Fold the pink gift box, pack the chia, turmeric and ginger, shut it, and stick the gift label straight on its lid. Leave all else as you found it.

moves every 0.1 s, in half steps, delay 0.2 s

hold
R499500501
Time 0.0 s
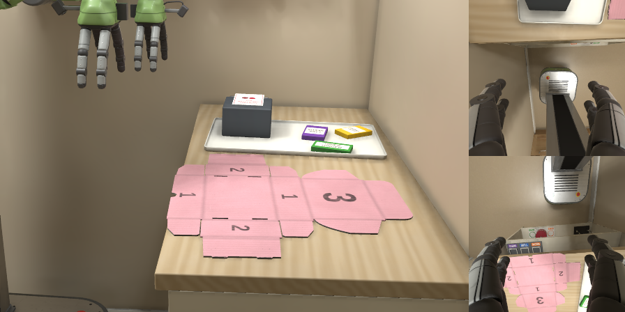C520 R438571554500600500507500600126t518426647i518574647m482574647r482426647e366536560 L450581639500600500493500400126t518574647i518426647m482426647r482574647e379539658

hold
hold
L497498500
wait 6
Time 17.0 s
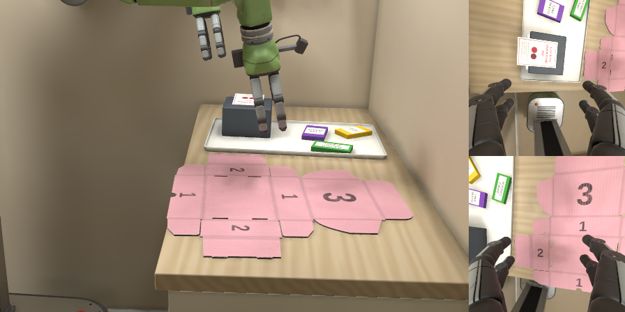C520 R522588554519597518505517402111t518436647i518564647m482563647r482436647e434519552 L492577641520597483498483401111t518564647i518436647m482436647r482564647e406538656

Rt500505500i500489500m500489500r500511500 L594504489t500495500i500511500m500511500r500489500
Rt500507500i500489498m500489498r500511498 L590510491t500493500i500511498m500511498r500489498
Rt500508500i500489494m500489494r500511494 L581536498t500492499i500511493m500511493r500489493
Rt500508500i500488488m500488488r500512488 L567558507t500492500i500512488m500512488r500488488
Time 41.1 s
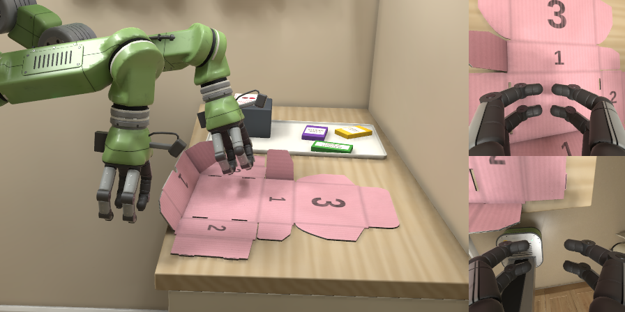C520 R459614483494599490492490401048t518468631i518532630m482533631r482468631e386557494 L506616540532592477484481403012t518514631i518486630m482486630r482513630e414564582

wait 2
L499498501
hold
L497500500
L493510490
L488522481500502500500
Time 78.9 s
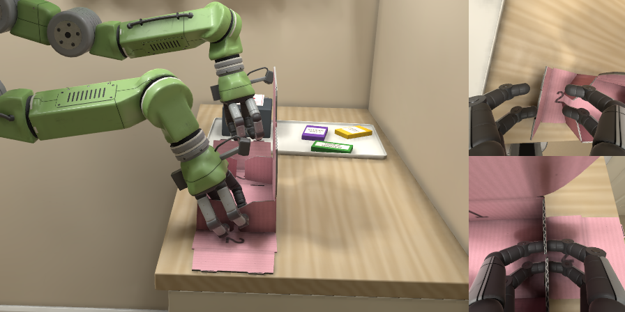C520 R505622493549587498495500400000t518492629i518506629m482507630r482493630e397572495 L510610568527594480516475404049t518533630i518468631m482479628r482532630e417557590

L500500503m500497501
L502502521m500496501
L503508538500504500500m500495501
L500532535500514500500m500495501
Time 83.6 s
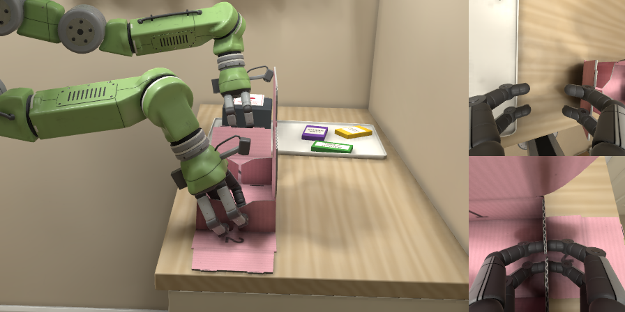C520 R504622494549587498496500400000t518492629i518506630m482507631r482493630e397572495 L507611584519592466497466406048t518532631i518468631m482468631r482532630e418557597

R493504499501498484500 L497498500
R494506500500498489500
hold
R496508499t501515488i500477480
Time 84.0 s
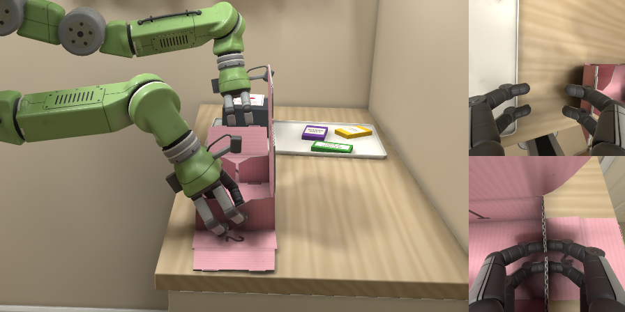C520 R504622494557582499497501400000t517492630i518506631m482507630r482493630e392573495 L507611584519592466497466406048t518532631i518468631m482468631r482532630e418558597

hold
hold
R496512499
R496516499
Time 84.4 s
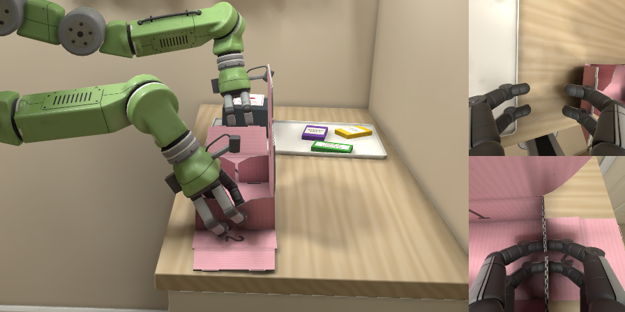C520 R504622494558582499497500400000t518492630i518506631m482507630r482493630e391573495 L507611584519592466497466406048t518532631i518468631m482468631r482532630e418558597

R496520499
R496522499
R496522499
hold
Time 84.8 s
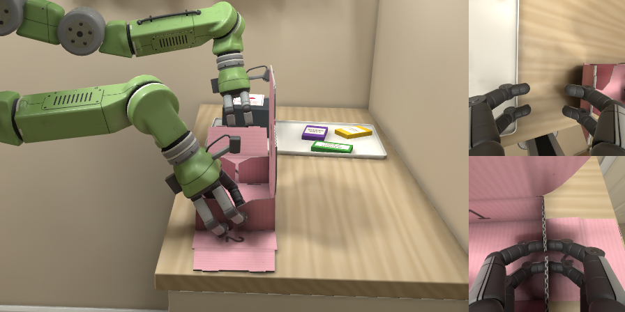C520 R504622494557582499497500400000t518492630i518506631m482507630r482493629e391573495 L507611584519592466497466406048t518532631i518468631m482468631r482532630e418558597

Rt500516487m500475483r500524483
hold
R496520499500500497500
R496516499500500506500t500515488m500475481r500525482
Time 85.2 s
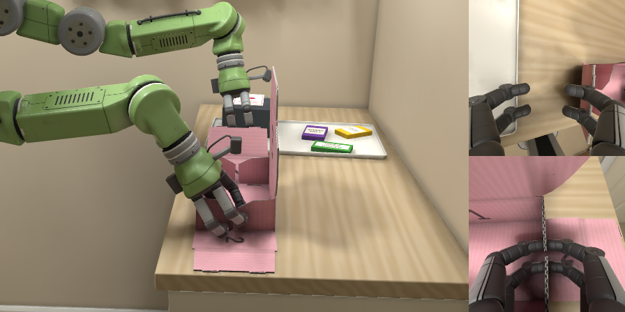C520 R504622494557582499497500400000t518492630i518506631m482507630r482493629e392573495 L507611584519592466497466406048t518532631i518468631m482468631r482532630e418558597

R494512500501498517500
R494510500501496523500
R493506499502496524500
R493506499501498517500t500515490i500477482r500525480
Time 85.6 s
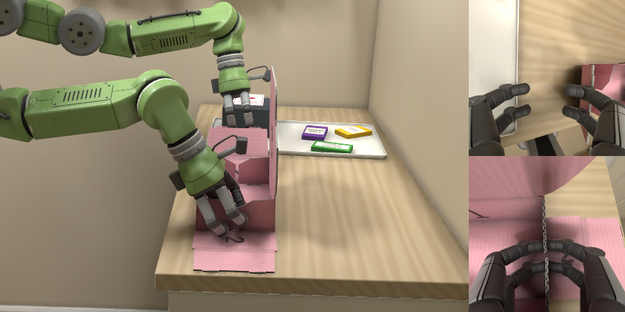C520 R504622494550587499498500400000t518492630i518506630m482507631r482493630e395571495 L507611584519592466497466406048t518532631i518468631m482468631r482532630e419558597

hold
hold
R493510499500500508500t500515489i500476481m500474478r500526478e511486500 L489502468484498499500
R493508499500498511500e520484499 L481506438470496500500
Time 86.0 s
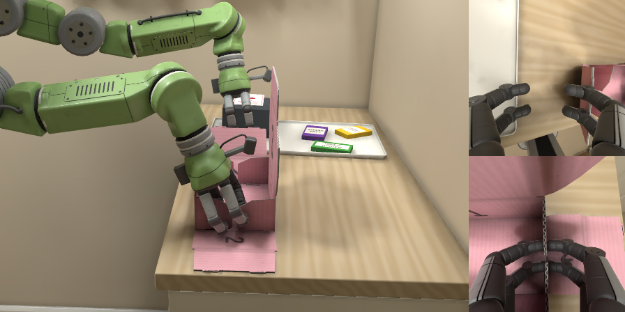C520 R504622494543590500499500400000t518492630i518506630m482507631r482493631e400569495 L507611584519592466497466406048t518532631i518468631m482468631r482532630e418558597

R493510499499498513500 L480506424462496500500
R493510499500498511500r500527477 L485504428462496500500
R494510500502500510500 L492498432462498500500
L495496435462500500500
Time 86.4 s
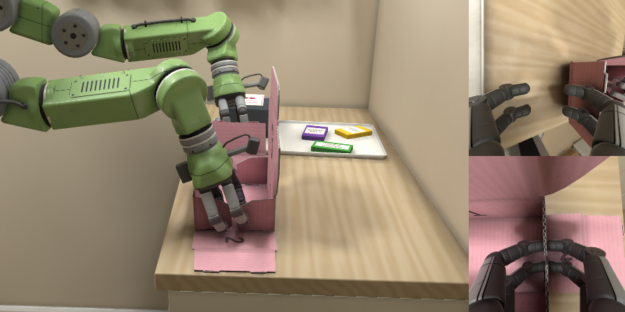C520 R504622494538592500500500400000t518492629i518506630m482507631r482493631e402567495 L504612572521583448499447415048t518532631i518468631m482468631r482532630e415559597

R494512500500500506500 L499494439465500500500
Rm500473477 L499496442470500500500
L499496445476500500500
L498496449482498499500t500502502i500498502m500498502r500502503
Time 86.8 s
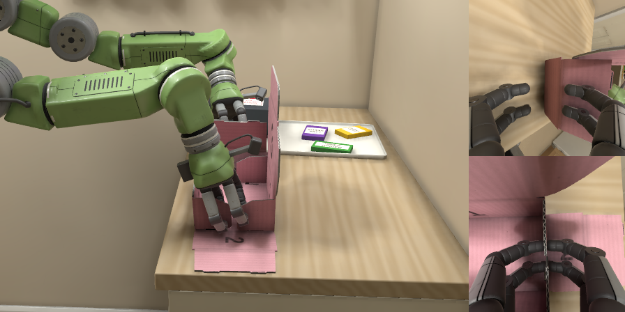C520 R504622494536593500500501400000t518492629i518506630m482507631r482493631e404566495 L504611558520567429500428431048t518532631i518468631m482468631r482532630e414561596

L498492452494496497500r500503504
L497492456510496495500t500500501i500500499m500500501r500502502
L497496462522494493500t500499499i500501499m500501499
L497500470529492492500r500503501
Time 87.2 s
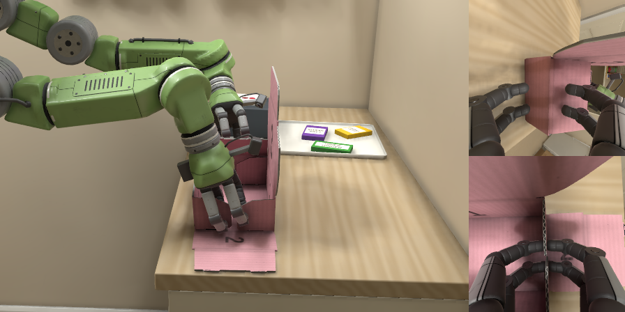C520 R504622494536593500500500400000t518492629i518506630m482507631r482493631e404566495 L504609548522561424500422438052t518534632i518466633m482466632r482531632e413562594

Rt500515490i500476482m500473476r500527476 L498506479535492492500
L498510487538492491500t500498499i500503499m500503499r500499500
L498512493538494491500t500496499i500505499m500501500r500495499
L498514493538494491500r500499500
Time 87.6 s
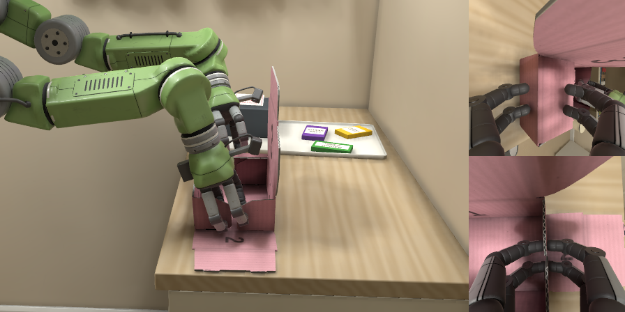C520 R504622494536593500500500400000t518492629i518506630m482507631r482493631e404566495 L503610543529574439500437423049t518532631i518467631m482467631r482533632e409562591

L498516496537496493500i500503500
L500514497537498493500t500496499i500503499m500504499r500497499
L501514501535498494500t500495499i500505498m500506498r500494498
L500514503534498496500m500506498
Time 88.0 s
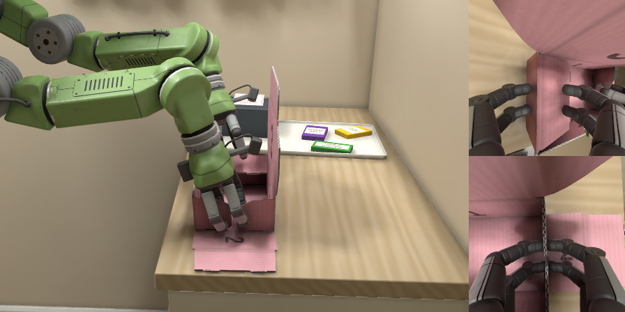C520 R504622494536593501500501400000t518492630i518506630m482507631r482493631e404566495 L503613542535585461500459409041t518528630i518472630m482468631r482532631e407561587

Ri500476483r500527475 L499516501528498499500t500497500
L499516501523500499500t500498500i500502500m500503499
L499518504520500499500
L499518504517500499500r500498500
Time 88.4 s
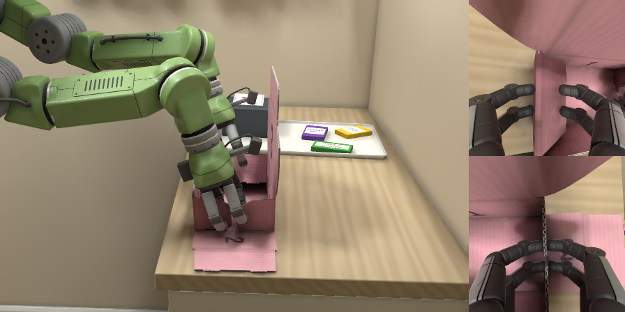C520 R504622494536593500500500400000t518492629i518506630m482507631r482493631e404566495 L504616543537591481500480402032t518523630i518476629m482473629r482527629e409560584

L499514504514500499500t500498500i500502500m500502500r500497500
L499512507514500499500i500502500m500502500r500496500
L499512507511500500500t500498500i500503500m500502500
Rt500514491i500477484m500473475r500527474 L499512507510500501500t500498500m500502500r500496500
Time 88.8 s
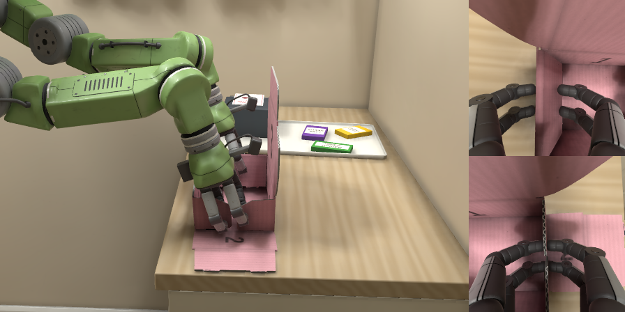C520 R504622494537593501500501400000t518492629i518506630m482507631r482493631e404566495 L504619544537592492500491400028t518521630i518478629m482476629r482526629e410560582

L499512507508500500500i500502500m500502500
L500508508508500500500t500498499i500502500m500503500r500496500
L500506506506500500500t500497499i500503499m500503499r500495499
Lt500496499i500504499m500504499r500494499
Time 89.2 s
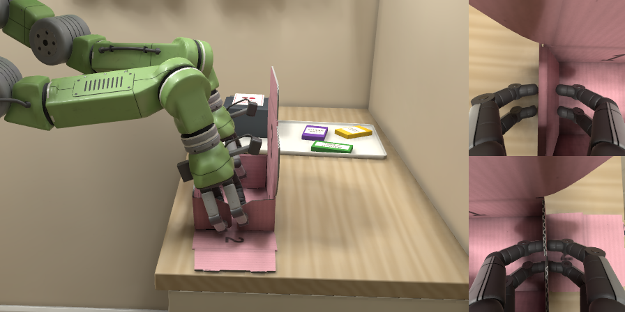C520 R504622494537593501500501400000t518492630i518506630m482507631r482493630e404566495 L504621545537593498500498400023t518519630i518480629m482478629r482524629e411560580

Lt500495499i500505499m500504499r500493499
Li500505498m500505499r500492498
Lt500494498i500506498m500505499r500491497
Li500507498r500490497
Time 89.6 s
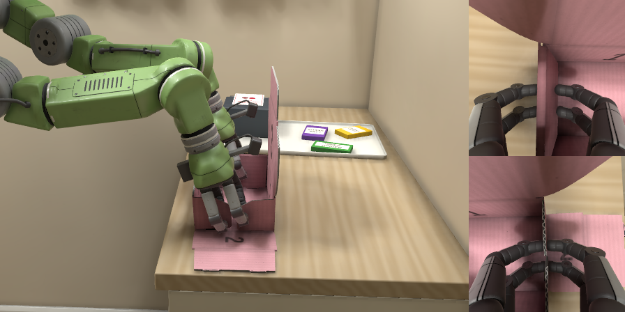C520 R504622494537593501500501400000t518492630i518506630m482507631r482493631e404566495 L504621545537593500500500400019t518518630i518483628m482482628r482522629e411560580

Lt500494497i500507497m500505498r500490496
Rt500514492i500477485m500472474r500528473 Lt500493497i500508497r500489496
Li500509495m500506497r500488495
hold
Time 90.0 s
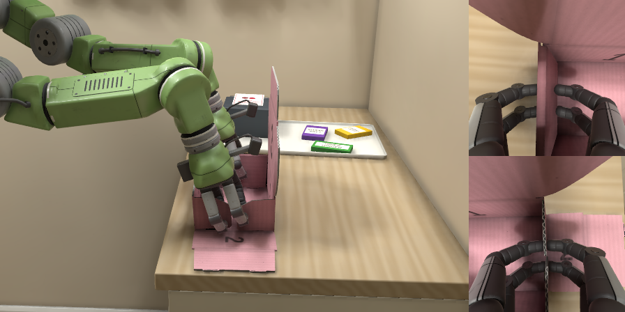C520 R504622494536593501500501400000t518492630i518506630m482507631r482493630e404566495 L504621545537593499500499400018t518517630i518484629m482484628r482522629e411560580

Lt500492496i500510495m500507497r500487495
Li500511495m500508496r500488494
hold
L497502503t500493496i500511494m500508496r500490494
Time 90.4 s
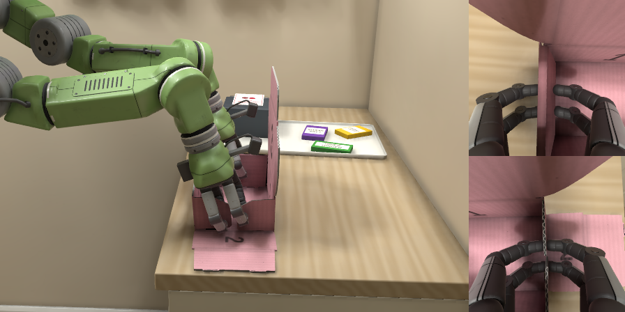C520 R504622494536593501500501400000t518492630i518506630m482507631r482493630e404566495 L504621546537593500500499400014t518515629i518485628m482485627r482518629e411560580

Lr500491495
Lt500494497i500510494r500491495
Lt500494498i500510495m500507497r500492496
R494512500i500478486m500472473r500528472 Li500510495
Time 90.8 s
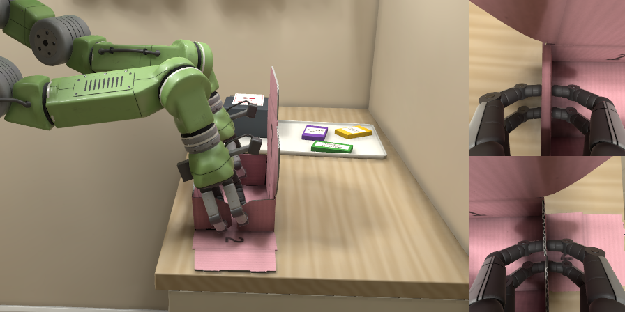C520 R504622494536593500500501400000t518492630i518506630m482507631r482493630e404566495 L504622546537593500500500400008t518512627i518488626m482488626r482513626e411560580

Lt500490497i500515494m500512496r500489496
Li500516492m500513494r500488495
L500496497t500494498i500509496m500507497r500493497
L499494499500500500500t500500498i500501498m500501498r500500498
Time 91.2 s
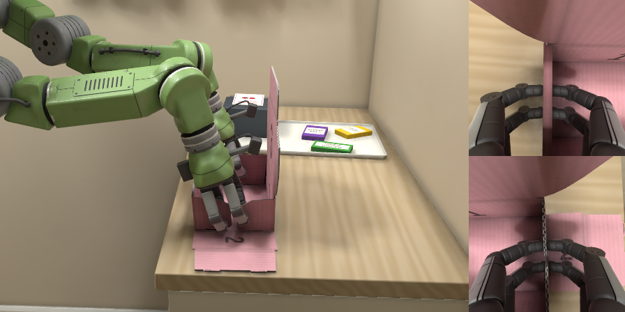C520 R504622494536593500500500400000t518492630i518506630m482507631r482493630e404566495 L504622547537593500500500400005t518510628i518489627m482489626r482511627e411560580

R494512500500500503500 L497490497500498500500t500502499i500499499m500499499r500501499
R496512499500498497500 L496486499t500502499i500498499m500498499r500502499
R496512499500498494500 L497470500t500502499i500498499m500498499r500503499
R494512500500498494500 L501442501499500501500t500503499i500497499m500498499r500503499
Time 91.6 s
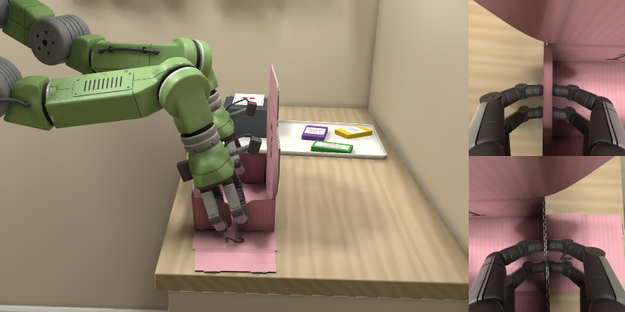C520 R504622494537593501500500400000t518492630i518506630m482507630r482493630e404566495 L503621546537593500501500400008t518512628i518488627m482488626r482512627e411560580

R494512500500498494500 L506428508500500503500t500506501i500494501m500494501r500505501
R496512499 L507440522500500506500t500506502i500494503m500494503r500505503
L504468531t500505503m500495504r500504504
L502496524i500497503m500497503r500503503
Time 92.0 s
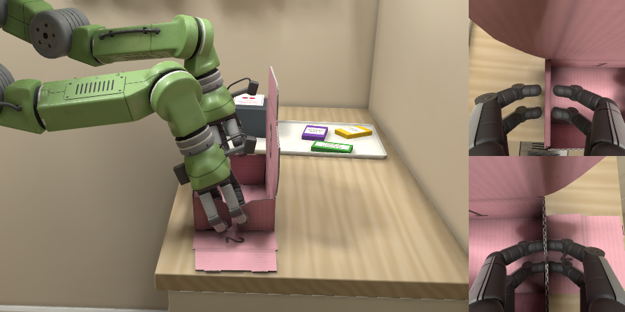C520 R504622494542591501502500400000t518492631i518506631m482507630r482493630e400568495 L504609547536593500501500400018t518517628i518483627m482484626r482516627e411557580

L502512513501500501500m500498502
hold
Lm500499501r500502501
hold
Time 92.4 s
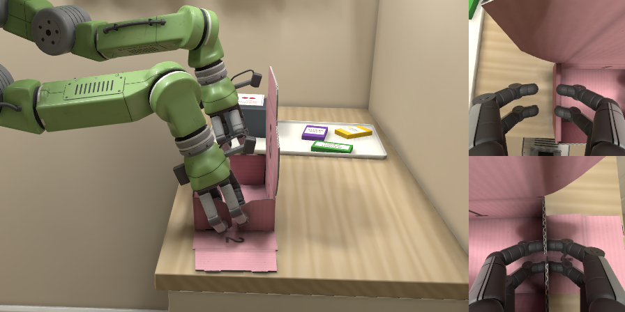C520 R504622494542591501502500400000t518492631i518506631m482507630r482493630e400568495 L505608552535594500501500400025t518520630i518480630m482480630r482520629e412555581

Lr500502502
Rt500508496i500487493m500482487r500518486 L496498499
R497508500t500501500i500498500m500497499r500503499 L495486493r500503502
R497504500t500499500i500501500m500501500r500499500 L491480483500498497500r500502502
R497502500t500498500 L488484472500498494500r500501500
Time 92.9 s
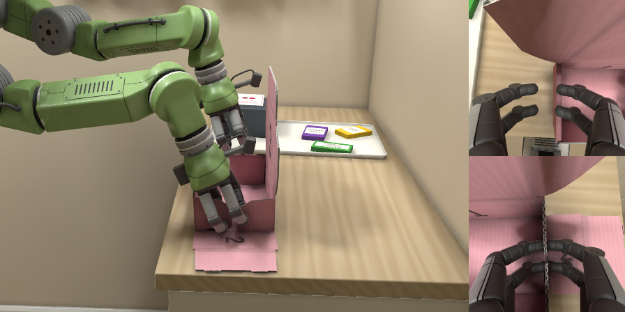C520 R504622494543591501502500400000t518492631i518506631m482507630r482493630e400568495 L504607551534594500501500400025t518520630i518480631m482479631r482521631e412555581

R497500500t500498500i500502500m500502500r500498500 L486504471500498494500r500499499
R497496500t500497500i500502500m500502500r500498500e503498500 L491530481r500499499e494520495
R497486500t500496500i500506500m500505500r500495500 L494554495
R498472496t500491500i500511499m500510500r500490500 L497562500
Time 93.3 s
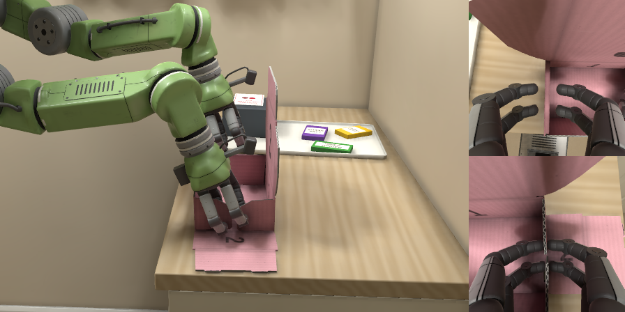C520 R504622494542591501502500400002t518489631i518508631m482509631r482491630e400568495 L502607546537593501502500400025t518521630i518480631m482479631r482522631e410555580

R501458490503498503500t500497500i500505499m500504500r500496500 L499550501t500495500i500505500m500505500r500495500
R501452484507496507500t500494500i500507500m500506500r500493500 L499526501
R502450477515496514500t500490501i500510500m500509500r500490500 Li500505500m500505500r500495500
R504454466521496519500t500485502i500515500m500515500r500485500 Lt500497500i500505500m500505500r500495500
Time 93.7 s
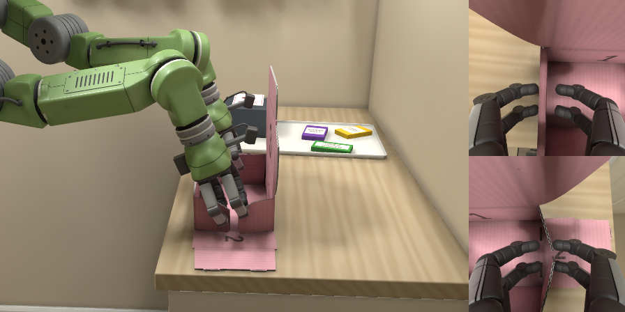C520 R504616492541591503503502400017t518483631i518516631m482516631r482484630e401566494 L502618546537593501502500400020t518518630i518482631m482482631r482519631e410559580

R512458449521502519500t500489500i500512500r500488500 L497500500i500505500m500505500r500495500
R523464426520514516500 L499506501t500497500i500505500m500505500r500495500
R523472426515518511500 L499510501t500497500i500505500m500505500r500495500
R513486457t500500499 L499510501t500496500i500502500m500505500r500499500
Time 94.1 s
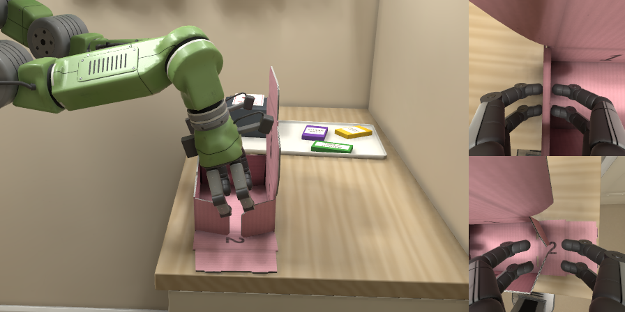C520 R505607484530594516502516401045t518469632i518530631m482530631r482470631e410559490 L502618546537593501502500400011t518514631i518487631m482487631r482513631e410560580

R501496487501504501500 L497508500t500500499i500502499m500502499r500498499
Lt500498497i500508495m500507495r500493495
Lt500494496i500513493m500512492r500487493
R499500504 Lt500492496i500514492m500514492r500486492
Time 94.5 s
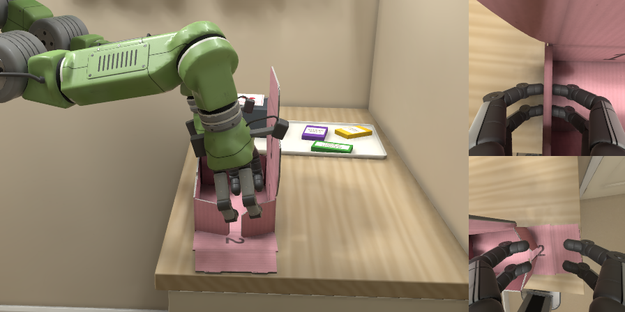C520 R508604476527594519494521402047t518468631i518532631m482532631r482468631e417554484 L502620546537593501502500400007t518512630i518489631m482490631r482512631e410560580

hold
hold
R517510499501504501500 L522502512500502500500
R534520496501508501500 L542502522
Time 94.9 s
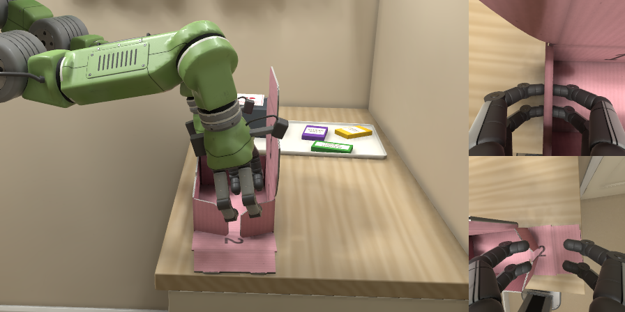C520 R508604476527594518494521402047t518468631i518532631m482532631r482468631e417554484 L502620546537593501502500400005t518511629i518491630m482491630r482511630e410560580

R546526494503510503500 L555502529500502500500
R546528494504510501500 L558502529500502500500
R545526495503510500500 L556502530500502500500
R542524496503510500500 L554500531500502500500
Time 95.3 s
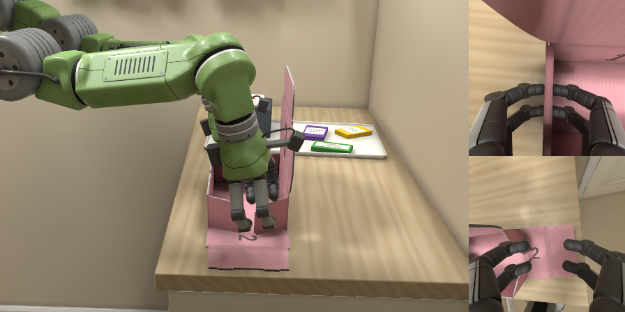C520 R515609475527595519488523403047t518468631i518532631m482532631r482468631e423553483 L511620550537593500501500400005t518511629i518491630m482491630r482511630e415560580

R541524497503510500500 L552500529499504499500
R539522496503510500500 L548500528
R524514498 L530500517
L512500508
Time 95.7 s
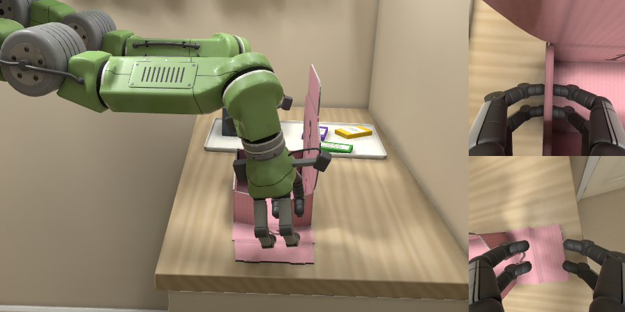C520 R525615474527594520481525405047t518468631i518532631m482532631r482468631e432550481 L522620556537593499498500400005t518511629i518491630m482491630r482511630e424557580

hold
R496496502
R499496501500502500500
hold
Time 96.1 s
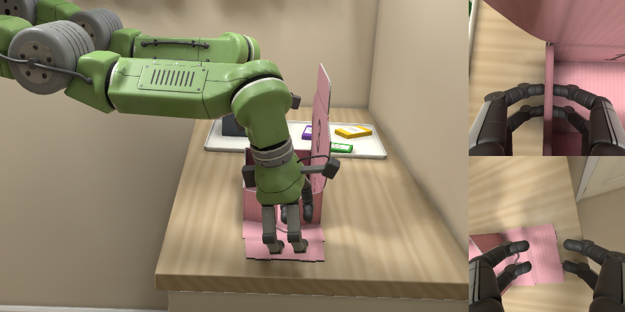C520 R527616474527594520480526405047t518468631i518532631m482532631r482468631e435549480 L525620557537593499498500400005t518511630i518491630m482491630r482511630e428556580

R499506501 L497506500
R496518502 L497512500
R494528500 L497516500
R494532500
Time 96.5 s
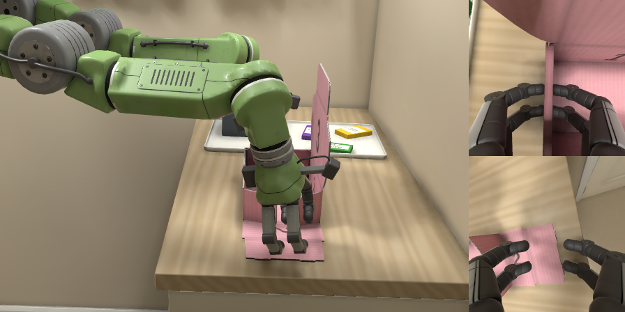C520 R527617474527594519479526406047t518468631i518532631m482532631r482468631e435549480 L525620557538593499498500400005t518511629i518491630m482491630r482511630e428556580

R497528503 L497516500501500501500
R499522507
R501512514
R498508520m500501500
